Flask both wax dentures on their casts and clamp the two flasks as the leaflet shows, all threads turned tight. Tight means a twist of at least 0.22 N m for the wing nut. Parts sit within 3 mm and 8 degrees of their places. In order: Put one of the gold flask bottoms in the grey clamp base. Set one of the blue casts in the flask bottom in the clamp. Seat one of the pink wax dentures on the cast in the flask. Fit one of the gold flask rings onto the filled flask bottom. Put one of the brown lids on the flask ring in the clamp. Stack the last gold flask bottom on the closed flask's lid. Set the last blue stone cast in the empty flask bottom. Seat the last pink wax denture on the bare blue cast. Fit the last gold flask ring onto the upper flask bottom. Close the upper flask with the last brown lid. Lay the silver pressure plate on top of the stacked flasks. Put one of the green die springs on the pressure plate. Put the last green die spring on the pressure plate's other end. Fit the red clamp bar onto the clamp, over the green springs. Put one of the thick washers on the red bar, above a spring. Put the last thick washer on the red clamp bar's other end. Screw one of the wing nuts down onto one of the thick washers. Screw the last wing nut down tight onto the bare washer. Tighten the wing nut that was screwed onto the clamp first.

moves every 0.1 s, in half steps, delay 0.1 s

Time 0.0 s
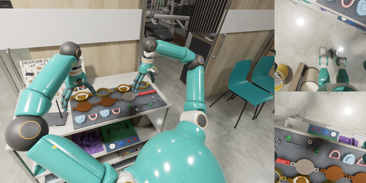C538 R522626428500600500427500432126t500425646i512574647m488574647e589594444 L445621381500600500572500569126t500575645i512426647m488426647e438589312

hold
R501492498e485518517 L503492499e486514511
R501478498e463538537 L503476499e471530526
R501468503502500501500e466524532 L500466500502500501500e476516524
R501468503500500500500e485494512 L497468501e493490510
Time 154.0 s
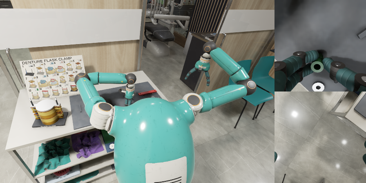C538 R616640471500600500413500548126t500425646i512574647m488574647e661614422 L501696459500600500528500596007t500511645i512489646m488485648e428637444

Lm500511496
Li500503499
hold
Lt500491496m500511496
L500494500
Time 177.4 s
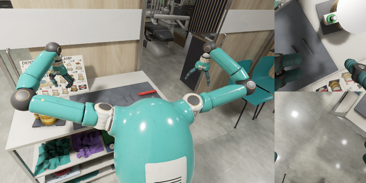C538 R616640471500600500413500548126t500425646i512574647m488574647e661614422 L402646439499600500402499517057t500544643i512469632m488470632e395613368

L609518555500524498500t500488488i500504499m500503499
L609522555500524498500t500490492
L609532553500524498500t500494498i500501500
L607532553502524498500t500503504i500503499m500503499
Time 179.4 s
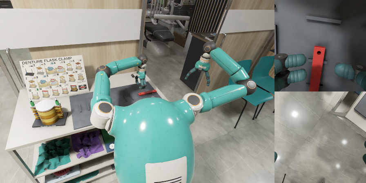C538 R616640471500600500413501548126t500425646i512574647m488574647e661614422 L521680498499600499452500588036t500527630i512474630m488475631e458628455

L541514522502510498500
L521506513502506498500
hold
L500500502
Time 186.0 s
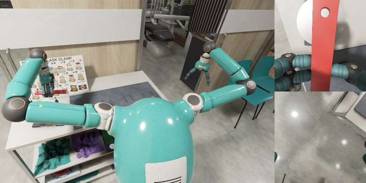C538 R616640471500600500413500548126t500425646i512574647m488574647e661614422 L384649420500600500482500598021t500521629i512483630m488483630e400610351

L447500471
L467498484
L486496493500502500500
hold
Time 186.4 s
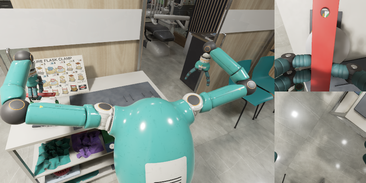C538 R616640471500600500413500548126t500425646i512574647m488574647e661614422 L373649414500600500484500599021t500521629i512483630m488483630e401609348

hold
hold
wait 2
B499505501
B499512503
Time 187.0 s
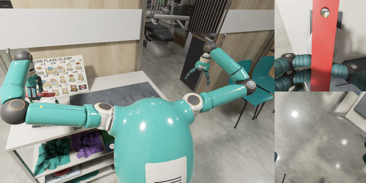C538 R616640471500600500413500548126t500425646i512574647m488574647e661614422 L373649414500600500484500599021t500521629i512483630m488483630e401609347

B498517504
L494502498 B498515504
B499508502
hold
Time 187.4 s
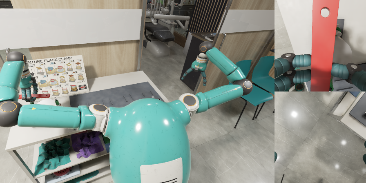C538 R608639469501600500412501548126t500425646i512574647m488574647e655614421 L367649410500600500483500599021t500521629i512483630m488483630e396609344

hold
hold
hold
hold
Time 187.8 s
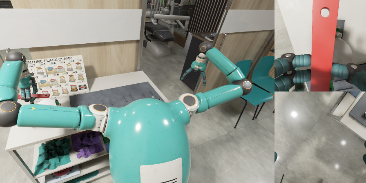C538 R609640470500600500412500548126t500425646i512574647m488574647e655614421 L367649410500600500483500599021t500521629i512483630m488483630e396609344

hold
hold
L506502508
L515510517i500509495m500507497
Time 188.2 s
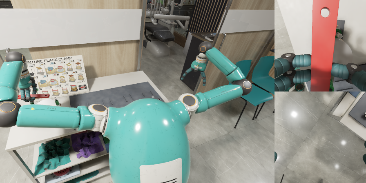C538 R609640469500600500412500548126t500425646i512574647m488574647e655614421 L367649410500600500483500599021t500521629i512483630m488483630e396609344

L527516533502500498500
L534522541504500498500
L525522531
L513518516
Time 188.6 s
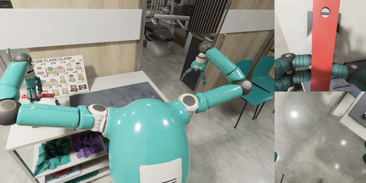C538 R609640469500600500412500548126t500425646i512574647m488574647e655614421 L372653417501600501483499599021t500521629i512483630m488483630e394609347

L504510504
hold
hold
hold
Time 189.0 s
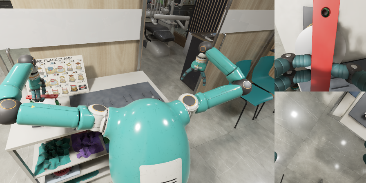C538 R609640469500600500412500548126t500425646i512574647m488574647e655614421 L374656419501600501483499599021t500521629i512483630m488483630e394609347

L500498500
L500502500
L500506500
L500506500
L500502500
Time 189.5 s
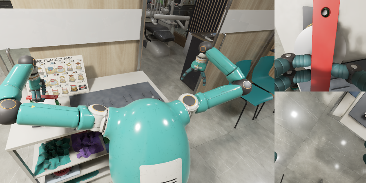C538 R609640469500600500412500548126t500425646i512574647m488574647e655614421 L374657419501600502483499599021t500521629i512483630m488483630e394609347

L500500500
hold
hold
L500506500
L500516500
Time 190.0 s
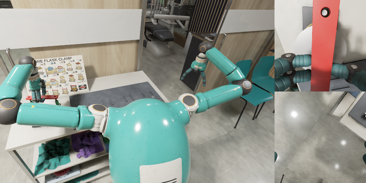C538 R609640469500600500412500548126t500425646i512574647m488574647e655614421 L374657419501600501483499599021t500521629i512483630m488483630e394609347

L500522500
L500524500
L500520500
L502514500
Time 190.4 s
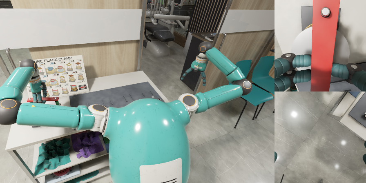C538 R609640469500600500412500548126t500425646i512574647m488574647e655614421 L373662419501600501483499599021t500521629i512483630m488483630e394609347

hold
L500510500
hold
hold
L500502500
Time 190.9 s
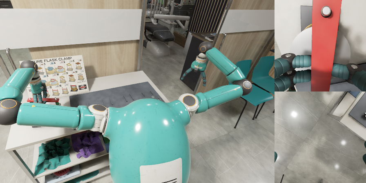C538 R609640469500600500412500548126t500425646i512574647m488574647e655614421 L374663419500600502483498599020t500521629i512483629m488483630e395609346

L500496498t500492497i500507498
hold
hold
L500504498
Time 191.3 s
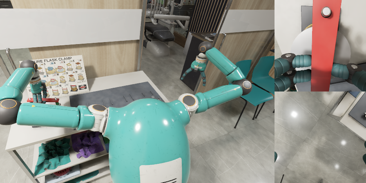C538 R609640469500600500412500548126t500425646i512574647m488574647e655614421 L373663419500600502483499599021t500521629i512483629m488483630e395609347

L500510500
L500506500
hold
hold
L500504500t500495498i500504498m500504499
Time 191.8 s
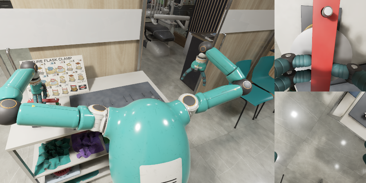C538 R609640469500600500412500548126t500425646i512574647m488574647e655614421 L373664419501600502483499599021t500521629i512483630m488483630e395609346

Lt500500501i500501500m500501500
Lt500502500i500499500m500499500
Lt500503500i500497500m500497500
Lt500503500i500496500m500496500
Lt500505500i500493500m500493500
Lt500503499
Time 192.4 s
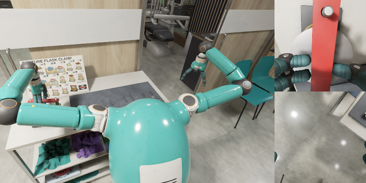C538 R609640469500600500412500548126t500425646i512574647m488574647e655614421 L373664418501600501483499599028t500525630i512479630m488479630e395609346

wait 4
Lt500499501
hold
hold
L500486500t500499500m500501500
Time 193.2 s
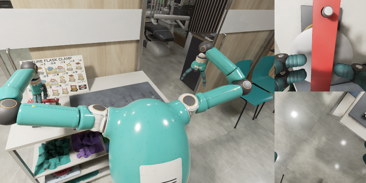C538 R609640469500600500412500548126t500425646i512574647m488574647e655614421 L373664418501600501483499599035t500526630i512474630m488474630e395609346

L500470500t500496498i500503499m500503499
L502448500t500499499i500501500m500501500e496504506
L508428504500502500500t500496498i500504499m500504499e492508512
L535428517500508500500t500500501i500501501m500501501
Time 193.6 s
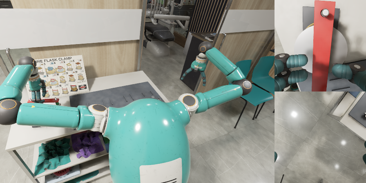C538 R609640469500600500412500548126t500425646i512574647m488574647e655614421 L374656419501600502483498599031t500524628i512476630m488476630e394609347

L567440531498514500500t500498500i500502500m500502500
L594466542498518500500t500502501i500499501m500500501
L606490546498520500500t500501501i500500501
L608502548498520500500
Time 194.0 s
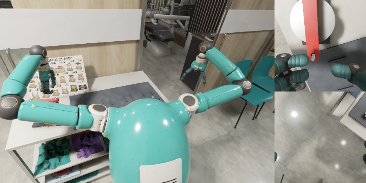C538 R609640469500600500412500548126t500425646i512574647m488574647e655614421 L390645426500600501495499600029t500524629i512477630m488478631e392610354

L610504550498520500500
L610508550500520500500
L608512550500522500500
L608520548500522500500e500512596
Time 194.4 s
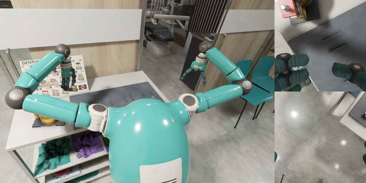C538 R609640469500600500412500548126t500425646i512574647m488574647e655614421 L414646437499600500510500599030t500524630i512477631m488477631e389613370

L606526548500520498500e508510598
L604532548500520498500e516512601
L604536546500520498500
L604536546500520498500
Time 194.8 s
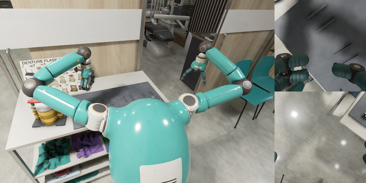C538 R609640469500600500412501548126t500425646i512574647m488574647e655614421 L438653448499600500526500597030t500524630i512477631m488477631e390616392

L604538546500520498500
L604538548500520500500
L604536548502518500500e562516598
L604536546502518498500e569514589
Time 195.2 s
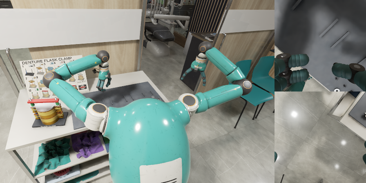C538 R609640469501600500412501548126t500425646i512574647m488574647e655614421 L461661459499600499541501591030t500524630i512477631m488477631e400621416

L604536546502520498500e575516583
L604536546502520500500
L604536546500520500500
L604538546500520498500
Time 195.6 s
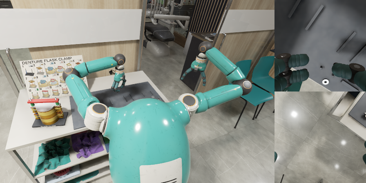C538 R609640469500600500412500548126t500425646i512574647m488574647e655614421 L484669469499600500554501584030t500524630i512477631m488477631e417624435

L604536546502520498500
L604536546502520500500
L604536546502520500500
L604536548502520498500
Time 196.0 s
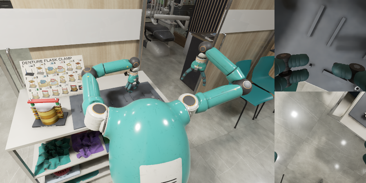C538 R609640469500600500412501548126t500425646i512574647m488574647e655614421 L507677480499600499566501575030t500524630i512477631m488477631e438629448

L604536548502520498500
L602536548502520500500
L600536546502520500500
L590532541502518498500
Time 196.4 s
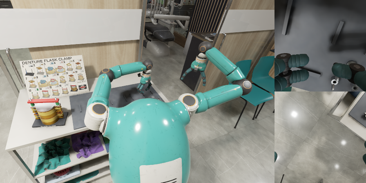C538 R609640469501600500412501548126t500425646i512574647m488574647e655614421 L530686490499600499577501564030t500524630i512477631m488477631e463632453

L575526535502514498500
L553516526502510498500
L531510517502506498500
L512504510
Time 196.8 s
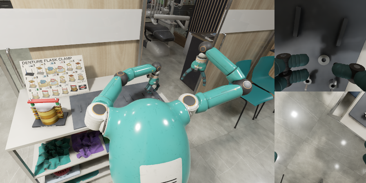C538 R609640469500600500412500548126t500425646i512574647m488574647e655614421 L545691496499600499583501556030t500524630i512477631m488477631e486635451

hold
hold
hold
L502510496
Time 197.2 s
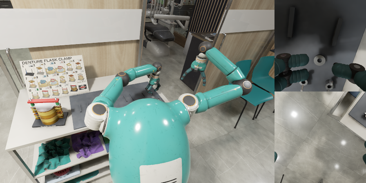C538 R609640469500600500412500548126t500425646i512574647m488574647e655614421 L546691497500600500583500556030t500524630i512477631m488477631e488635450

L506524492
L508540488
L507550484
L506542488
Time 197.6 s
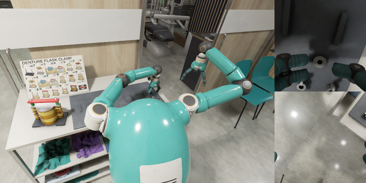C538 R609640469500600500412500548126t500425646i512574647m488574647e655614421 L547698495500600500583500556030t500524630i512477631m488477631e488637451

L502528498
L500514500
hold
hold
